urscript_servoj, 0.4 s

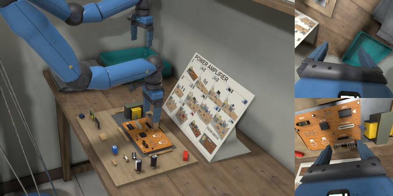R joints -9 26 66 0 -91 9, 582 -135 82, 0 0 -100, -1 100 0, 79. L joints -3 47 63 0 -110 20, 680 187 276, 0 0 -100, -29 96 0, 94. Torso joints 784. Base. Camera -13 -1243 870, 40 77 -49, 90 -44 4
servoj([-0.1616, 0.4458, 1.1455, -0.0033, -1.5924, 0.1529]) # right
rq_move(40) # right
servoj([-0.0467, 0.8151, 1.1047, 0.0009, -1.9189, 0.3448]) # left
rq_move(0) # left
set_torso([0.784])
set_base([0.000, 0.000, 0.0000])

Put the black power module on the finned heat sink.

servoj([-0.2446, 0.2664, 1.4634, -0.0031, -1.7334, 0.2350]) # right
rq_move(109) # right
servoj([-0.0467, 0.8137, 1.1083, 0.0009, -1.9204, 0.3447]) # left
set_base([0.000, 0.000, -0.0001])
